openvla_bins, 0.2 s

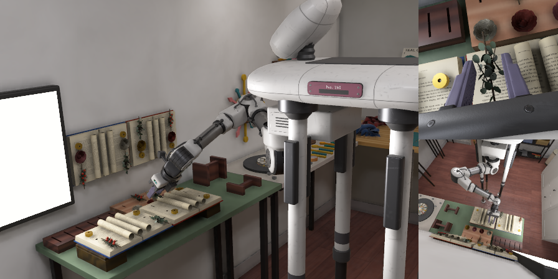R -205 201 1661, -49 61 62, 65 -22 73, 34. Base. Camera 723, -5 -97 -25

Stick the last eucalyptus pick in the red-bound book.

124 138 134 128 127 128 74 128 128 128
